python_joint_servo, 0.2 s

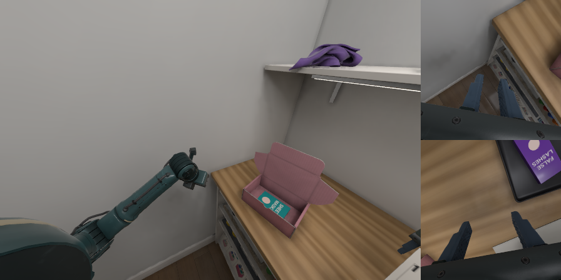R joints 99 76 -119 97 82 -65 81, 439 -461 109, 12 -8 -99, -84 -55 -6, 65. L joints 25 31 -27 115 26 -95 34, 498 213 130, 50 -1 -87, -3 -100 0, 25. Torso joints 500. Base. Head 19 31. Camera 115 29 592, 81 28 -51, 32 -95 0
right.servo_j([1.722, 1.324, -2.071, 1.692, 1.437, -1.131, 1.406])
right.gripper.move(0.065)
left.servo_j([0.441, 0.542, -0.472, 2.011, 0.450, -1.653, 0.589])
left.gripper.move(0.025)
torso.move(0.500)
base.move(0.000, 0.000, 0.000)
head.move(0.329, 0.536)

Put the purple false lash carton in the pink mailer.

right.servo_j([1.704, 1.413, -2.092, 1.606, 1.439, -1.055, 1.068])
left.servo_j([0.444, 0.542, -0.472, 2.012, 0.451, -1.656, 0.589])
